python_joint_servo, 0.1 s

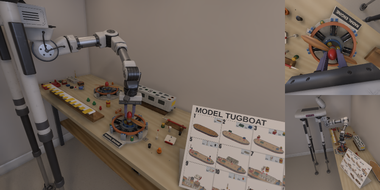R joints 10 102 108 114 86 69 -164, 434 -402 98, -1 0 -100, -67 74 0, 27. Torso joints 666. Base. Camera -41 -804 501, 75 52 -41, 60 -80 8
arm.servo_j([0.180, 1.773, 1.884, 1.988, 1.500, 1.203, -2.863])
arm.gripper.move(0.027)
torso.move(0.666)
base.move(0.000, 0.000, 0.000)

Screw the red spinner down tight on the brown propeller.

arm.servo_j([0.179, 1.765, 1.878, 1.988, 1.505, 1.212, -2.541])
arm.gripper.move(0.021)
